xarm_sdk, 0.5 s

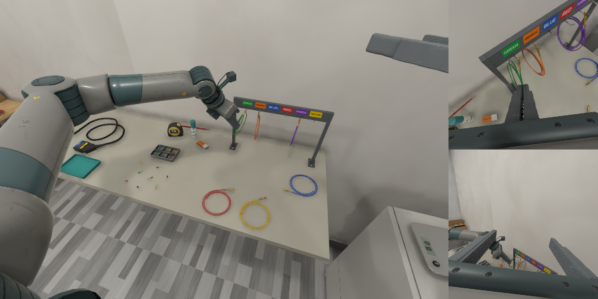R 558 -137 555, 73 68 -7, 67 -74 -11, 128. L 766 188 181, 48 -28 -83, -51 -86 0, 3. Camera 135 26 655, 70 23 -68, 31 -95 0
right.set_servo_cartesian([557.6, -136.6, 554.5, -122.2, -82.2, -15.3])
right.set_gripper_position(850)
left.set_servo_cartesian([765.7, 187.8, 181.2, -179.8, -33.7, -30.5])
left.set_gripper_position(20)

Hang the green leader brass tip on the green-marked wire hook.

left.set_servo_cartesian([765.8, 188.6, 182.0, -179.8, -33.7, -30.4])
left.set_gripper_position(133)
